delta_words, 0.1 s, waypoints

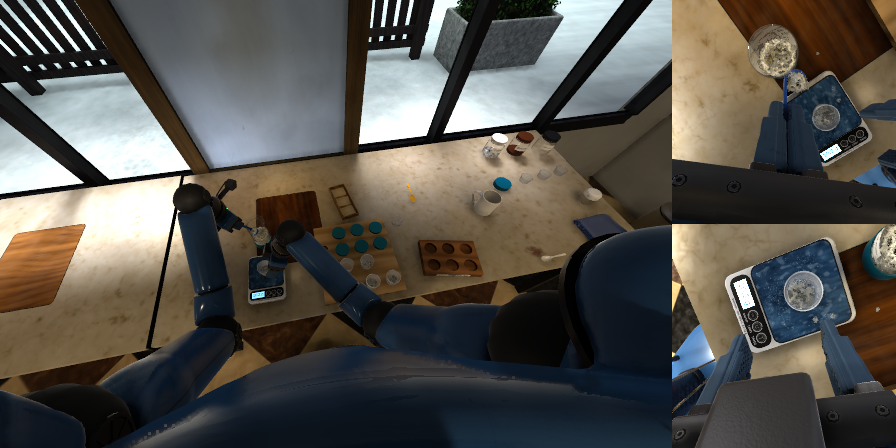R -214 763 328, -42 91 0, 0 0 100, 66. L -317 663 423, 8 95 30, 81 11 -58, 6. Base. Head -10 57. Camera 922, 0 84 54, 100 0 0

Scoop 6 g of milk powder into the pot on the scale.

R right 0 L right 6 down 9 near 20 tipaway 3 tipright 3 close 6 B500500500 E500496
